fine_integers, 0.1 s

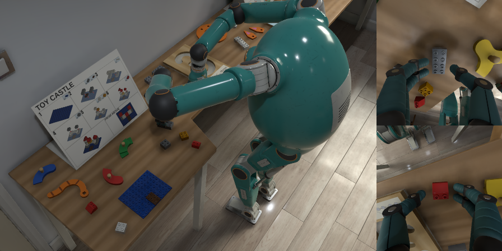R 364 104 22, -1 0 -100, 29 96 -1, 55, tips 0 -36 146, 12 36 147, -12 36 147. L 371 330 47, 0 0 -100, 32 -95 0, 41, tips 0 30 145, 12 -28 147, -12 -28 146. Base. Camera -289 1073 1195, 38 -52 -77, -80 -59 1
36420,10386,2178,-4665,-31015,69,5458,0,-3598,14558,1151,3568,14673,-1151,3571,14663,37102,33038,4713,30972,5012,17,4075,0,2974,14536,1151,-2796,14651,-1151,-2826,14635,0,0,0

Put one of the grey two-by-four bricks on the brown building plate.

36565,8988,5296,-3786,-31132,72,10251,0,-6020,14547,1152,6099,14645,-1151,6201,14660,37187,33181,3399,30971,5006,10,4143,0,3033,14539,1152,-2833,14658,-1152,-2863,14642,-18,1,0
